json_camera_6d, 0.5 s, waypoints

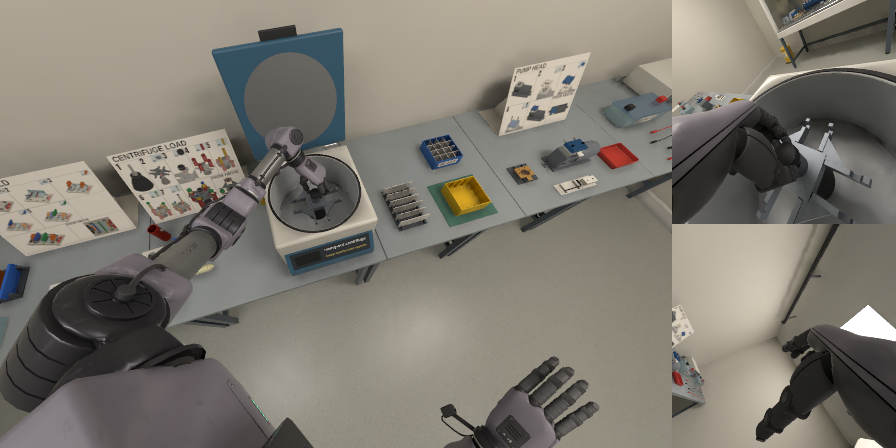R 394 304 449, 90 -21 37, 0 -86 -51, 96, tips 15 -12 123, 26 105 124, 5 106 125, -16 106 122, -40 102 103. L -79 -114 876, -1 50 86, -94 -29 16, 29, tips 15 -25 124, 22 -68 125, 5 -70 125, -11 -40 58, -27 -38 54. Base. Camera 930, 0 -43 -90
{"right": {"position": [0.394, 0.304, 0.449], "rotation": [-0.427, -0.461, 0.778, 0.005, -0.861, -0.508], "gripper": 0.096, "thumb": [0.015, -0.012, 0.123], "index": [0.026, 0.105, 0.124], "middle": [0.005, 0.106, 0.125], "ring": [-0.016, 0.106, 0.122], "little": [-0.040, 0.102, 0.103]}, "left": {"position": [-0.079, -0.114, 0.876], "rotation": [-0.328, 0.814, -0.479, -0.945, -0.287, 0.160], "gripper": 0.029, "thumb": [0.015, -0.025, 0.124], "index": [0.022, -0.068, 0.125], "middle": [0.005, -0.070, 0.125], "ring": [-0.011, -0.040, 0.058], "little": [-0.027, -0.038, 0.054]}, "base": [0.000, 0.000, 0.000]}

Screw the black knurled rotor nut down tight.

{"right": {"position": [0.394, 0.304, 0.449], "rotation": [-0.427, -0.461, 0.778, 0.005, -0.861, -0.508], "gripper": 0.096, "thumb": [0.015, -0.012, 0.123], "index": [0.026, 0.105, 0.124], "middle": [0.005, 0.106, 0.125], "ring": [-0.016, 0.106, 0.122], "little": [-0.040, 0.102, 0.103]}, "left": {"position": [-0.080, -0.115, 0.877], "rotation": [-0.613, 0.680, -0.402, -0.790, -0.536, 0.298], "gripper": 0.014, "thumb": [0.019, -0.061, 0.109], "index": [0.020, -0.048, 0.118], "middle": [0.005, -0.051, 0.118], "ring": [-0.012, -0.042, 0.056], "little": [-0.027, -0.040, 0.051]}, "base": [0.000, 0.000, 0.000]}
